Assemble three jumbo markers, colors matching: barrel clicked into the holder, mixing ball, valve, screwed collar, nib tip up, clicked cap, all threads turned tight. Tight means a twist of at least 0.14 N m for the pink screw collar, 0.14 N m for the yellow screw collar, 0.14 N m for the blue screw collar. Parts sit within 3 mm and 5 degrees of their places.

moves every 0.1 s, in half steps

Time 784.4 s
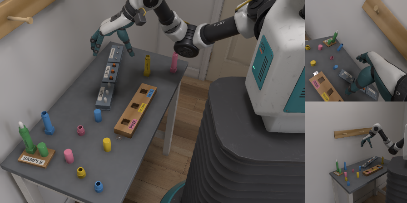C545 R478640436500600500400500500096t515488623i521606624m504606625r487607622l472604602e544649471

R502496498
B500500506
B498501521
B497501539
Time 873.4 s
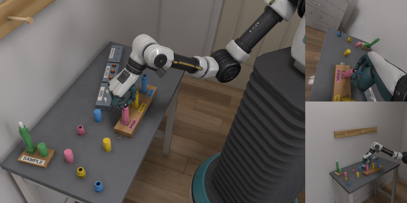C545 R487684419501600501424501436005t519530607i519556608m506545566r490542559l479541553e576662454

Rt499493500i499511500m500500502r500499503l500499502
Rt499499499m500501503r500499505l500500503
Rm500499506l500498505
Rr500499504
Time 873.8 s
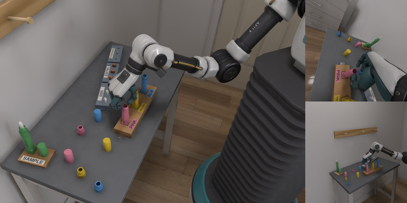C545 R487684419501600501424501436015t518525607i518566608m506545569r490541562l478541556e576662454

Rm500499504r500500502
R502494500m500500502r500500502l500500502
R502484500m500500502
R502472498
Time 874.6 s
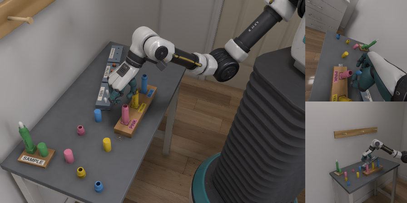C545 R487677419501600501424501436013t518527606i518567608m506543574r490541566l478539560e574660453

hold
R502492500
hold
hold
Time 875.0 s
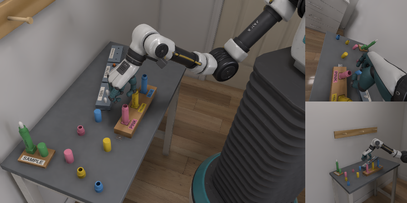C545 R487675419501600501424501436013t518527606i518567608m506543574r490541566l478539560e573659453

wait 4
R502498500
hold
hold
hold
Rt500500501i499501502
R504496498t500495509i499509511m500501512
Rt500480517i501523517m499512533
Rt499468516i505533514m499542547
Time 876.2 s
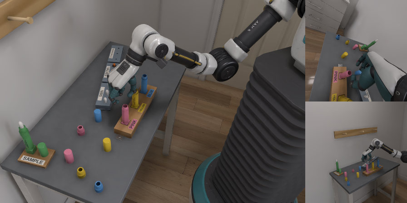C545 R487675419501600501424501436025t518521615i517577620m506544588r490541566l478539560e573659453

Rt500467508i505526506m500555537
Rt498479501i505512500m501549518
Rt498491498i503505498m501528502
hold
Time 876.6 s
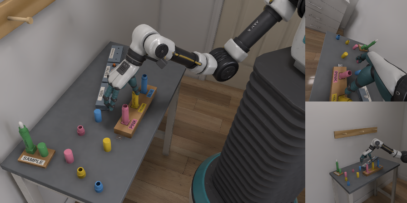C545 R487675419501600501424501436096t516488623i523603625m506602626r490541566l478539560e573659453

Rm501504499
R501498508500502502500t499513501i501490500m500488500
R496498522t500517502
R492502547500504500500t500516501i500491499m500487500
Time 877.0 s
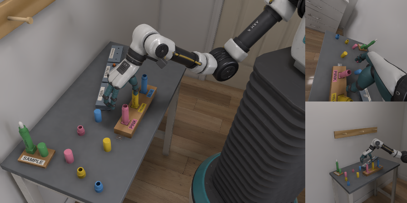C545 R486676421500600501423501436081t515498624i524594626m506596625r490541566l478539560e573660454

R486504572500506500500t500512500i500491499m500488500
R482510590500508500500t500511500i500489500m500488500
R479510602500510500500t500513500i500487500m500488500
R478512606500510500500t500511500i500488500m500488500
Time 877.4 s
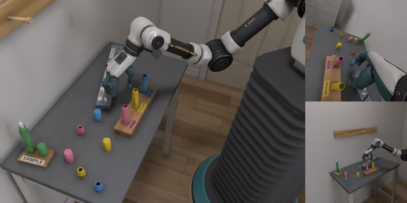C545 R483678438500600501420501440053t515513625i524582625m506582625r490541566l478539560e572660470

R478512610500510500500t500509500i500488500m500488500
R478512608500508502500t500509500i500488500m500488500
R478512608500510502500t500500499i500499500m500499500
R478514608500510500500t500505498i499498499m500498499r500500498l501500498
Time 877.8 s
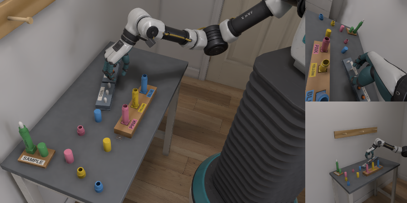C545 R478681460500600501416500445030t515524625i524569625m506569625r490541566l478539560e571656490

R478512608500510500500t500504500i500497500m500497500r500499500l501500500
R480512608500508500500t500503500
R478512608500510502500t500502501r500500501l500500501
R479516602500510502500t500502500
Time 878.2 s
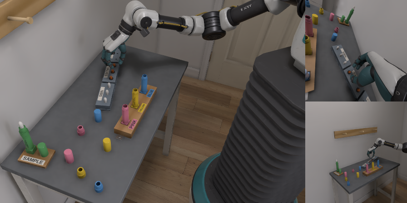C545 R473684482500600500413500451025t515526624i524566625m506567625r490540566l479539560e571649505

R481522596500508502500t500505499i500498499m500498499r500501498l500500498
R483526582500508500500t500501500i500499500m500499500r499500500l500500499
R488528561500506500500i500501500r500500501l500500501
R493528539500504502500m500501501l500500501
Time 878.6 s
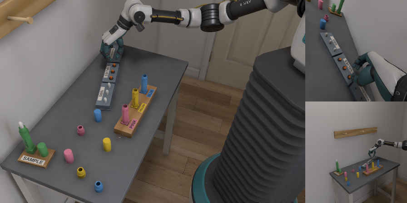C545 R469689498500600500410500456021t515529624i524565625m506565625r490540565l479539559e570644510

R498522520500504502500i500501500
R503514508
hold
R504498498
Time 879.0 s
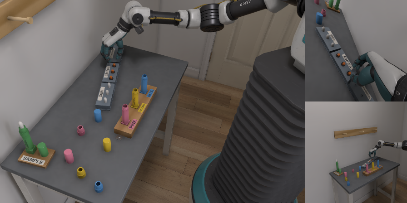C545 R469694502500600500409500458023t515528624i524566625m506566626r490540566l479539560e570645509

hold
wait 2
R504498498502500500500
R506500497
R506504497
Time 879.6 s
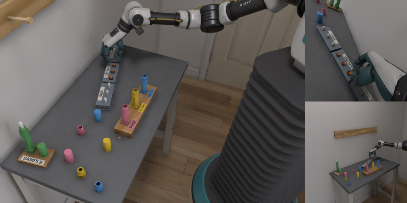C545 R469695502500600501410500457023t515528624i524566625m506566626r490540566l479539560e570645509

R506508499
R504514500
R504516500
R502518498
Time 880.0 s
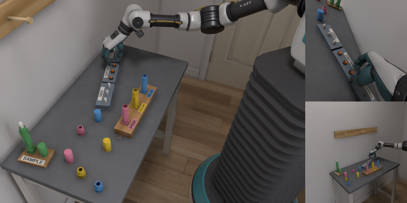C545 R469698502500600501410500457023t515528624i524566625m506566626r490540566l479539560e570646508

R502516498
R502512498
R504508500
R504502500500500500500
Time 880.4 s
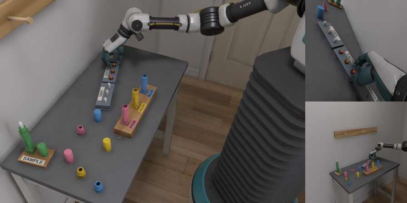C545 R469701502500600501410500457023t515528624i524566625m506566626r490540566l479539560e570647507

hold
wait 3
Rt500505500i500495500m500494499
hold
Ri500495500m500495500
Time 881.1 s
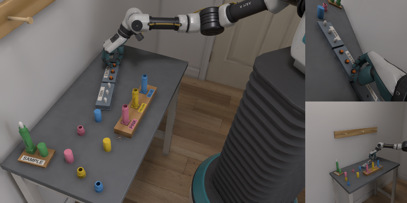C545 R469701502500600500410500457016t515531624i524563625m506562625r490540566l479539560e570647506

Rt500504500i500495500m500496500
Rt500504500i500495500m500496500
Ri500495500m500495500
Rt499504500i500495500m500495500
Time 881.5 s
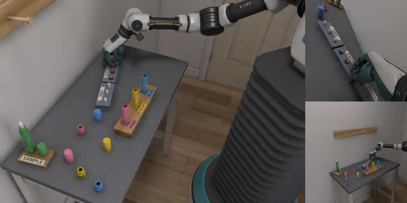C545 R469701502500600500410500457006t516536624i524557625m506557625r490540566l479539560e570647506

Rt499504500i500495500m500495500
Rt500499500i500494500m501500500
Rt501505498i499498499m500499499r500500499
Rt501507497m500498498r500500497l501500497
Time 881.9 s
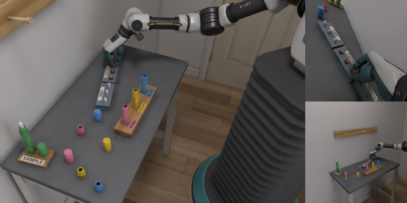C545 R469701502500600501410500457004t515535625i525553626m506555626r490540566l479539560e570647506

Rt501509498i499499499m500496499
R502488498t501506499r500500497
R502474498r500500497l500501498
R504462498
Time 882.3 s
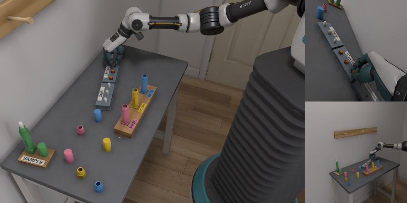C545 R469700502500600500409500458003t516537625i524554626m507555626r491540562l479539556e570646507

R509452493r499501498
R518448480
R533444463
R549444445
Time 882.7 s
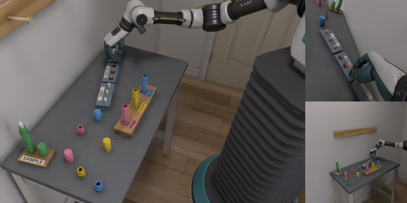C545 R472690498500600501409500457003t516537625i524554626m507555626r490541561l479540555e573645512

R560448434t500506498l500500499
R566452426t500507498i499496499m499496498
R565454424r500501499
R565456424
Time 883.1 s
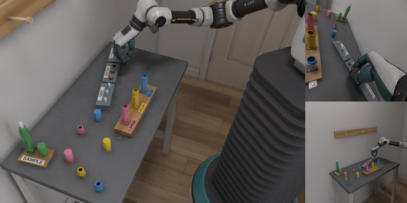C545 R484681484500600501409500458002t515537625i524554626m506554626r490541560l478540555e581646519

R565458424l501500499
R564460426
R560464430
R553470439
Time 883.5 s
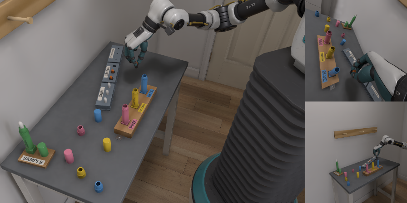C545 R495674471500600501409500458002t515537625i524554626m506554626r490542560l479540554e585650517

R542480450
R531488461
R520498474
R513502487
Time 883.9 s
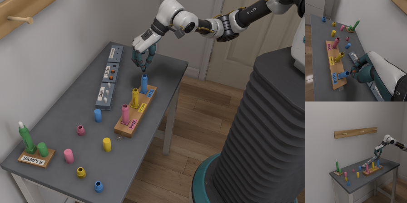C545 R503671462500600500409500458002t515537625i524554626m506554626r490542560l479540554e587657510

hold
R502498498
hold
hold
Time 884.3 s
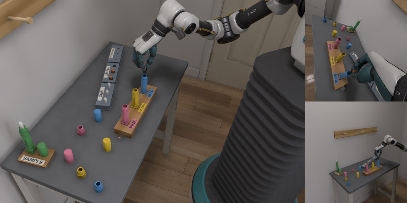C545 R504671461500600500409500457002t515537625i524554626m506554626r490542560l479540554e587657509

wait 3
R502498498
hold
hold
R504500498498500504500
R506502497497500508500
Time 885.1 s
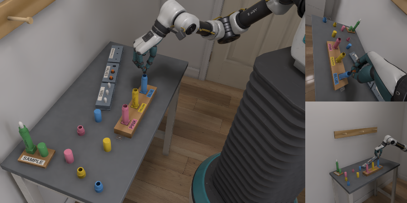C545 R504672461499600500410499457002t515537625i524554626m506554626r490542560l479540554e588657509

R506506499
R502510500
R500514498
R502518498
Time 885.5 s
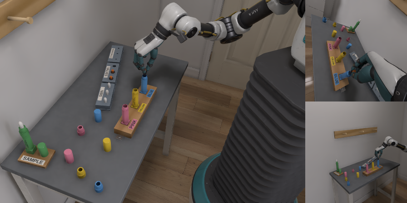C545 R504675461497600499410496457002t515537625i524554626m506554626r490542560l479540554e590658511

R502520498
R502520498
R502516498
R502512498
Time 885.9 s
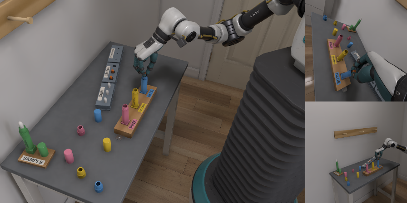C545 R504679461497600499410496457002t515537625i524554626m506554626r490542560l479540554e593660509

hold
hold
hold
hold
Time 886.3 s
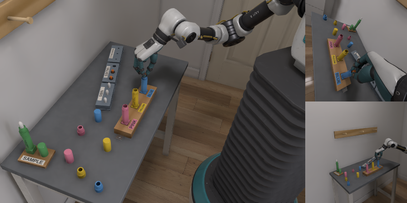C545 R504679461496600499410496457002t515537625i524554626m506554625r490542560l479540554e593660509

Rt501506498m500497499r500500499
Rt501503499i500499499m500499499
Rt500499500i500501500m500501500r500500501
Rt500497500i500503500m500503500r500500501
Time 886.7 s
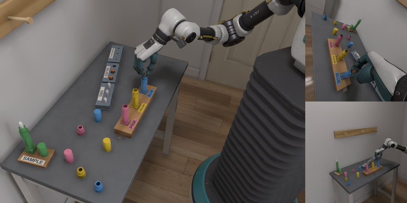C545 R504679461496600499410496457004t515535625i524555626m506555625r490542560l479540554e593660509

Rt500496500i500505500m500505500
Rt500489499i501513499m500512500r500500502l500500502
Rt500493500i500511500m500513500r500498503l500500503
Rt500496500i499507500m500508500r500498503l500500503
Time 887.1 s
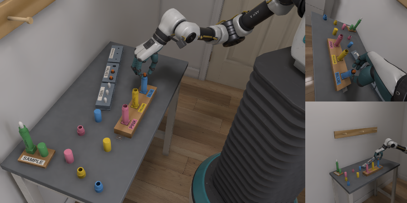C545 R504680461497600499410496457024t515527624i524566626m506567625r490541562l479540556e593660509

Ri499501500m500502500r500499503l500500502
Rm500498500l500500502
Rr500500502
R502486498r500500502
R500474500l500499501
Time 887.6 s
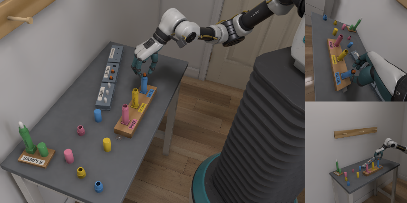C545 R504678461496600499410496457024t515527624i524566625m506566625r490540566l478540558e593660509

R494468505
R485472511
R468486525l501500501
R449504541500500498500
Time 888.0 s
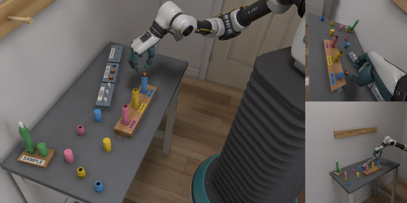C545 R499675465497600499410497457024t515527624i524566625m506566625r490540566l479539559e589656513

R435522554
R425532561500502498500
R421540563
R423542561502500500500
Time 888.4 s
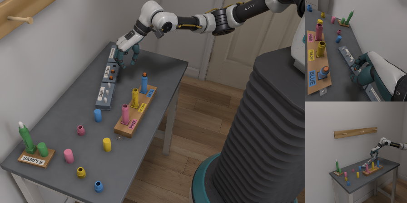C545 R484682478499600499409498458024t515527624i524566625m506566625r490540566l479539560e582651514

R427542559502500500500
R434540552502500500500
R446536545
R457532536502500500500
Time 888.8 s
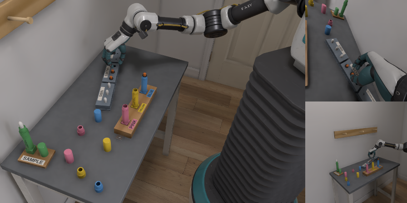C545 R472690488500600500409500458024t515527624i524566625m506566625r490540566l479539560e574650507

R472526523
R487518511
R496508504500500500500
hold
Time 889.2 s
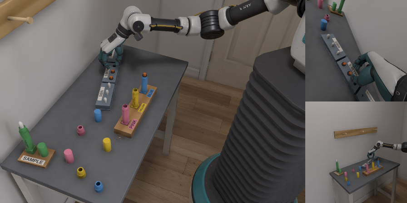C545 R468694491500600500409500458024t515527624i524566625m506566625r490540566l479539560e570649503

hold
hold
hold
hold
R504496500
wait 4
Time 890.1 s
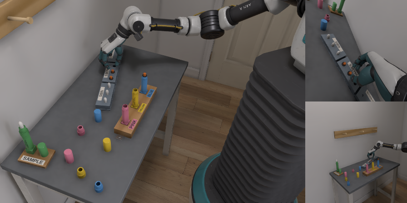C545 R468694491500600500409500458024t515527624i524566625m506566625r490540566l479539560e570649503

R504500500502500502500
R504506500
R504514500
R502520500
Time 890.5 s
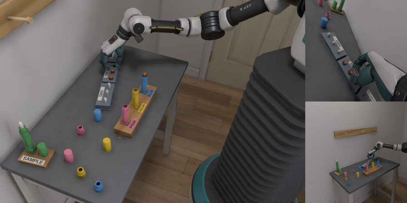C545 R469696491500600501409500458024t515527624i524566625m506566625r490540566l479539560e570649503

R502524500
R502520500
R504512500
R504504498
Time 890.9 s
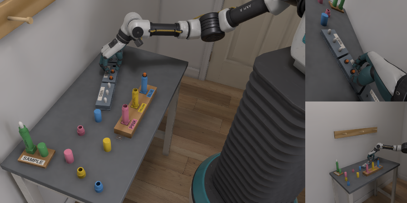C545 R469701491500600500409500458024t515527624i524566625m506566625r490540566l479539560e570650501

hold
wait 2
Rt500505500i500495500m500496500
hold
Rt500505500i500495500m500496500
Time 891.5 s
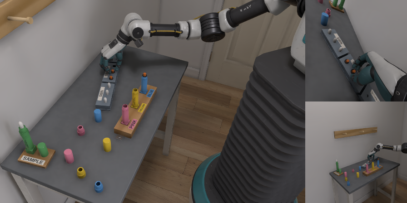C545 R469701491500600501409500458017t515531625i524563626m506563625r490540566l479539560e570650501

Rt500505500i500494500m500496500
Rt500505500i500495500m500496500
Rt500505500i500494500m500496500
Rt500505500i500494500m500496500
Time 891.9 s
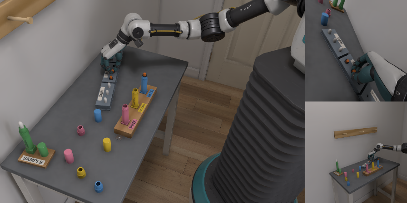C545 R469701491500600501409500458007t515536625i524557626m506558625r490540566l479539560e570650501

Rt499500500i500494500m500496501
Ri500499499m500496500
R502496500t500500499m500495500
Rt501507498i499496499m500499499
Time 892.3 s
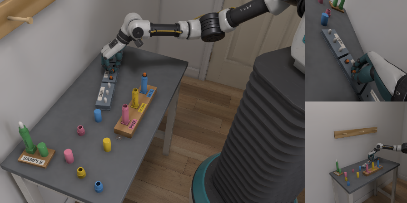C545 R469701491500600501409500458004t515535625i524554626m506554626r490540566l479539560e570650501

Rt501509498i499494499r500500498l500500498
R502488500r500500497
R502474500t500507498m500499499l500500497
R504460496t501506499m500497499r500500497
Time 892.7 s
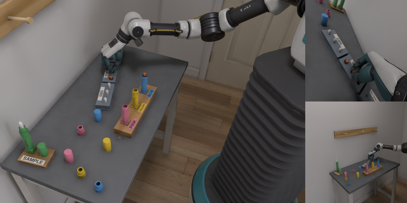C545 R468700491500600501409500458002t514537624i525553626m506555625r490540564l479539558e570650501

R507450489t502505499l500500498
R516446474
R528442451i499496499r500501499l500501499
R540446430500500498500
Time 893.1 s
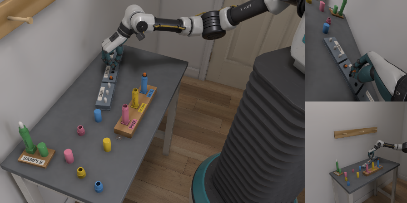C545 R471690486499600501409500458002t514537625i525553626m506555625r490540562l479540556e572650504

R549448415
R550452409t503507498r500501499l500500499
R552456407i498495498r500501498
R552458407
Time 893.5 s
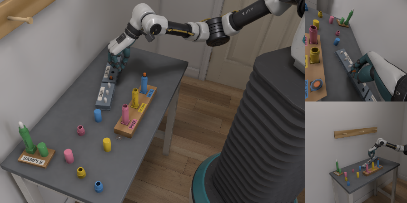C545 R480681469500600501409500458001t515537625i525553626m506555625r490541560l478540555e576656499

R552458409l501500499
R548458411
R547462415
R541470424
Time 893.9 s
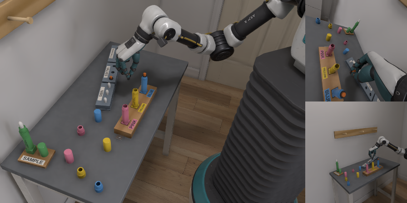C545 R490673451500600500409500458001t515537625i525553626m506555625r490542559l479540554e578662484

R534480437
R526488453
R517496470
R511502485
